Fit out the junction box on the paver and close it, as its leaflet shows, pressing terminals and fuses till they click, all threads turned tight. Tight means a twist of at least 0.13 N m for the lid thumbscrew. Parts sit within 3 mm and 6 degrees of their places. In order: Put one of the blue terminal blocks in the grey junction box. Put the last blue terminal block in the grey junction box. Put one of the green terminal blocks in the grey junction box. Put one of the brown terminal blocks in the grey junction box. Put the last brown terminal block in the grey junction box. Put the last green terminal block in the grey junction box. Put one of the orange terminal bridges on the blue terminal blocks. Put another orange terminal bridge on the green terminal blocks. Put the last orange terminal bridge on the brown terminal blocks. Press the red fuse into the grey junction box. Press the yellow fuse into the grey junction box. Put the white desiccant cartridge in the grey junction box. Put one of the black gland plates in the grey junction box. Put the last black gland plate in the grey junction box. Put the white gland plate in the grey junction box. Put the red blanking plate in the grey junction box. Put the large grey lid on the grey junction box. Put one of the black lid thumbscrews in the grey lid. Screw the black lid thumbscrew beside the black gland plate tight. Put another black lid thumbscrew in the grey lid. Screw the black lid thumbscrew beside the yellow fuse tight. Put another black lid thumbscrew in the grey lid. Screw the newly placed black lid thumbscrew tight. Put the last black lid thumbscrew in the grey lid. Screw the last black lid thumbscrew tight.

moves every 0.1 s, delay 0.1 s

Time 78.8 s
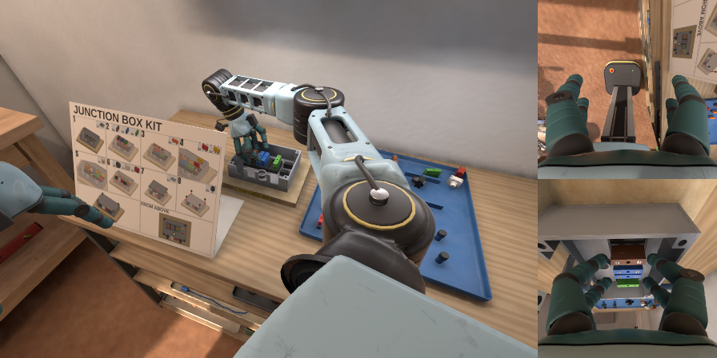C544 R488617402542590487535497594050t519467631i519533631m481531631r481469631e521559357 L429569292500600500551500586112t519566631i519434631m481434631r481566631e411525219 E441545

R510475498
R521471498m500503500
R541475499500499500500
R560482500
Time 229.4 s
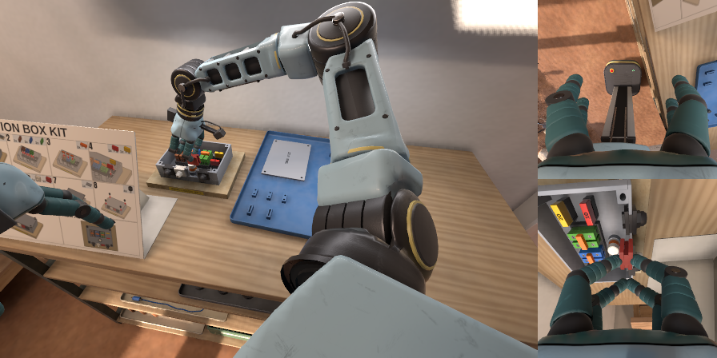C544 R439605384468594507480500402009t518486629i519511629m481504626r481495627e525529353 L429570293500600500551500586112t519566631i519434631m481434631r481566631e411525219 E441545

R496504497
Rt500521490i500465474m500474481r500526481
Rt500516494i500471482m500481488r500519488
Rt500510497i500479488m500489494r500512494
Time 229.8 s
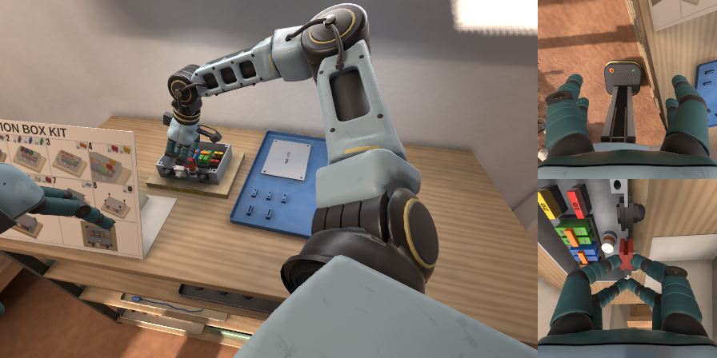C544 R438606383467594506481500402009t518486629i519511629m481504627r481494627e524530353 L429570293500600500551500586112t519566631i519434631m481434631r481566631e411525219 E441545

Rt500510497i500480489m500490494r500511494
hold
hold
hold
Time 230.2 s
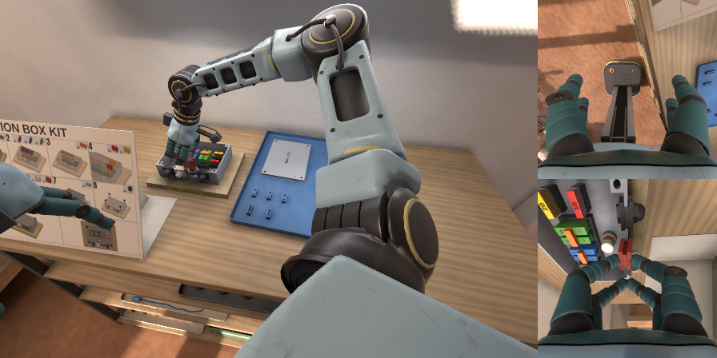C544 R438606383466594506481500402010t518484630i519511629m481505627r481494627e524530353 L429570293500600500551500586112t519566631i519434631m481434631r481566631e411525219 E441545

hold
R501500498503499500500
R501501496506499500500
R501502496507499499500
R501504496506500499500
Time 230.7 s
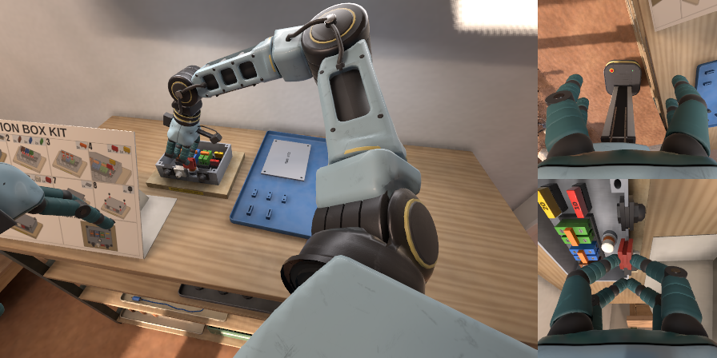C544 R438606383466594508481502402010t518484630i519511629m481505627r481494627e524529353 L429570293500600500551500586112t519566631i519434631m481434631r481566631e411525219 E441545

R500504497
R501504498
R501504498501500500500
R501503498
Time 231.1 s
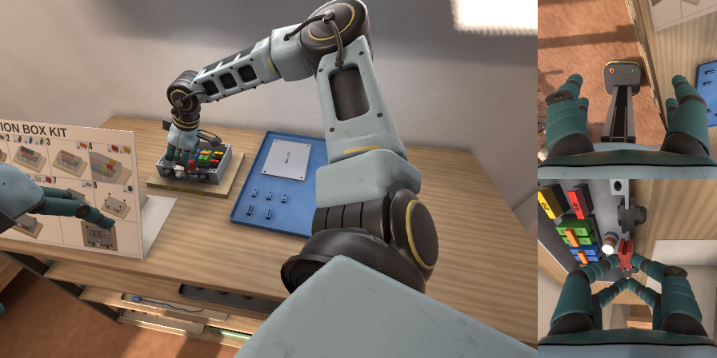C544 R438608383467594513481507402010t518484630i519511629m481505627r481494627e524528353 L429570293500600500551500586112t519566631i519434631m481434631r481566631e411525219 E441545

R501503498
R500504498t500512495i501481490
R500505499
R500506499
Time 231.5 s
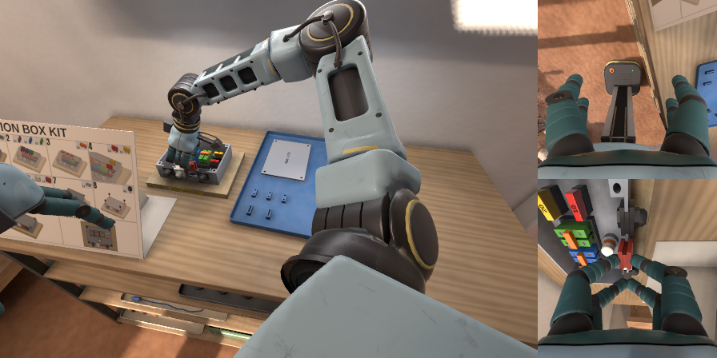C544 R438609383467593513481507402010t518484630i519511629m481505627r481494627e523528353 L429570293500600500551500586112t519566631i519434631m481434631r481566631e411525219 E441545

R501506499
R501507498
R501507498
R501507498
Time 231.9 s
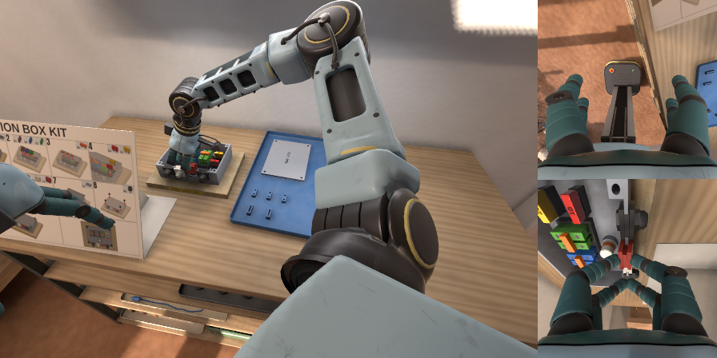C544 R438612383467593513481507402010t518484630i519511629m481505627r481494627e523529353 L429570293500600500551500586112t519566631i519434631m481434631r481566631e411525219 E441545

R501506499
R501506499
R501507499
R501507498
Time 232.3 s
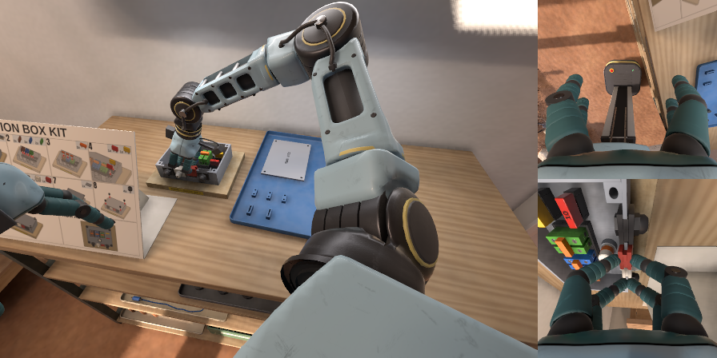C544 R438614383467593513481507402010t518484630i519511629m481505627r481494627e522529353 L429570293500600500551500586112t519566631i519434631m481434631r481566631e411525219 E441545

hold
hold
hold
hold
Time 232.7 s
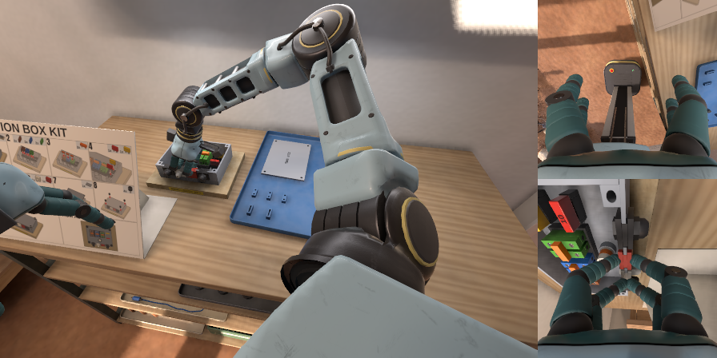C544 R438616383467593513481507402010t518484630i519511629m481505627r481494627e521530353 L429570293500600500551500586112t519566631i519434631m481434631r481566631e411525219 E441545

hold
hold
R501500499
hold
hold
Rt500511496i501484492m500490495r500510495
Rt500504499i500494498m500496499r500504499
Rt500499500i500501500m500501500r500499500
Rt500497500i500503500m500503500r500497500
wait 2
R501497499t500501500
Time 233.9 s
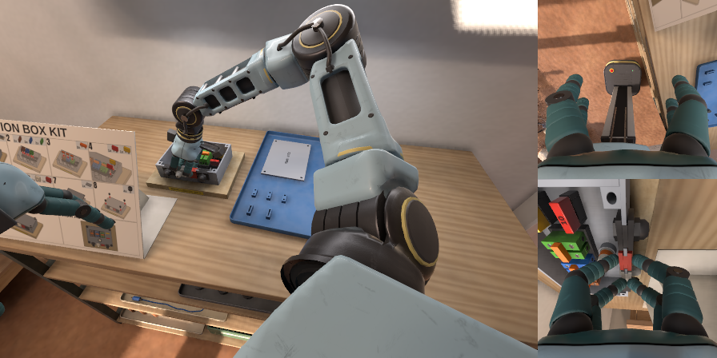C544 R438616383467593513481507402016t518482630i519514629m481508627r481491627e521530354 L429570293500600500551500586112t519566631i519434631m481434631r481566631e411525219 E441545

R501487498
R501476498
R500461498e510492497
R500452498t500499501i500502501m500506502r500495502e511491496
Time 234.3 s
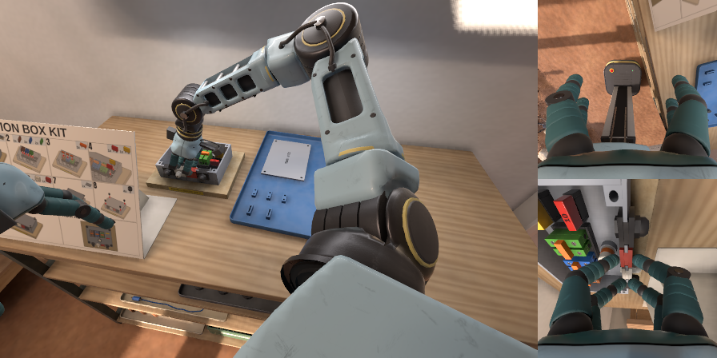C544 R438613383467593513481507402015t518483630i519514629m481508627r481491627e522529353 L429570293500600500551500586112t519566631i519434631m481434631r481566631e411525219 E441545

R500452498i500504502m500508503r500492503
R501459498t500498501m500509503r500492503
R501472498i500504501m500507502r500493502
R501483499
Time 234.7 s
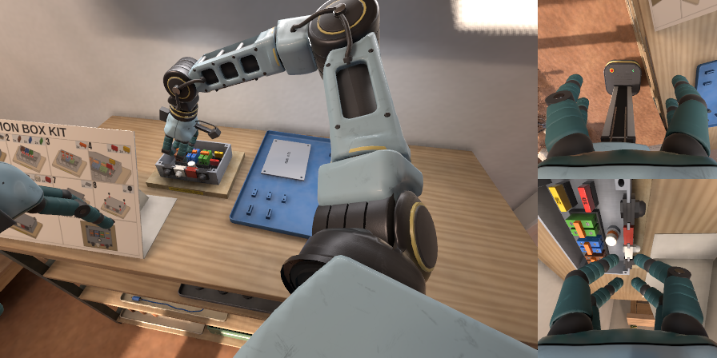C544 R438599383467593513481507402019t518482631i519517630m481514629r481485630e526526352 L429569293500600500551500586112t519566631i519434631m481434631r481566631e411525219 E441545

Rm500503501
hold
hold
hold
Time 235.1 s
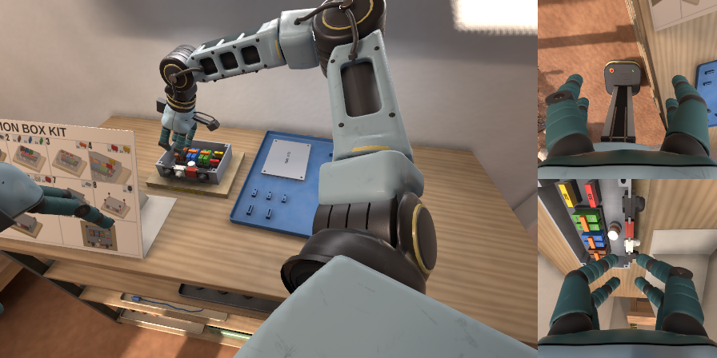C544 R438595383467593513481507402022t518481631i519519631m481519631r481481631e527525351 L429569293500600500551500586112t519566631i519434631m481434631r481566631e411525219 E441545

hold
R502498500501501500500
R506495505501503500500
R512490513502505500500
R520485522503509499500
